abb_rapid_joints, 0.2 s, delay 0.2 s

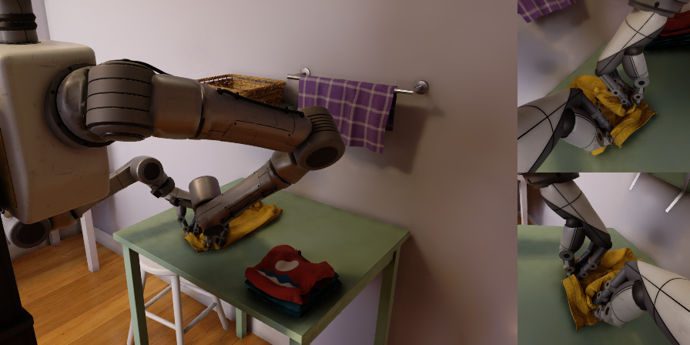R joints 70 35 -121 114 0 -56 121, 478 -7 19, -3 10 -99, 92 40 1, 0, tips 17 40 135, 25 54 136, 7 57 135, -11 52 131. L joints 0 9 -10 111 -158 74 169, 480 79 19, -4 -8 -100, -89 45 0, 0, tips 17 -41 135, 25 -56 136, 7 -57 135, -11 -52 132. Torso joints 778. Base. Camera -284 -814 662, 72 59 -36, 64 -77 0
T_ROB_R: MoveAbsJ [69.7,34.5,-121.1,113.8,-0.1,-56.0,121.1], vmax, fine, tool0;
T_ROB_R: g_MoveTo 0.0;
T_ROB_R: Set_thumb [16.7,39.8,135.0];
T_ROB_R: Set_index [25.5,53.8,135.6];
T_ROB_R: Set_middle [7.1,57.2,134.6];
T_ROB_R: Set_ring [-11.1,52.0,131.4];
T_ROB_L: MoveAbsJ [0.3,8.7,-10.4,111.2,-158.3,74.3,169.2], vmax, fine, tool0;
T_ROB_L: g_MoveTo 0.0;
T_ROB_L: Set_thumb [16.9,-41.3,135.3];
T_ROB_L: Set_index [25.4,-55.7,135.8];
T_ROB_L: Set_middle [7.1,-56.9,135.4];
T_ROB_L: Set_ring [-10.9,-52.2,131.6];
Set_torso [777.9];
Set_base [0.0,0.0,0.0];

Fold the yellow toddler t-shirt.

T_ROB_R: MoveAbsJ [70.6,35.3,-120.7,115.0,0.9,-56.0,120.6], vmax, fine, tool0;
T_ROB_R: Set_thumb [20.6,72.5,120.0];
T_ROB_R: Set_index [20.2,34.9,126.6];
T_ROB_R: Set_middle [6.3,49.2,130.8];
T_ROB_R: Set_ring [-11.1,51.8,130.9];
T_ROB_L: MoveAbsJ [1.0,8.6,-10.0,111.9,-158.3,76.0,169.6], vmax, fine, tool0;
T_ROB_L: Set_thumb [21.5,-76.2,119.8];
T_ROB_L: Set_index [20.8,-37.8,127.1];
T_ROB_L: Set_middle [5.8,-46.0,130.6];
T_ROB_L: Set_ring [-10.9,-50.8,131.0];
Set_base [0.3,0.0,0.0];
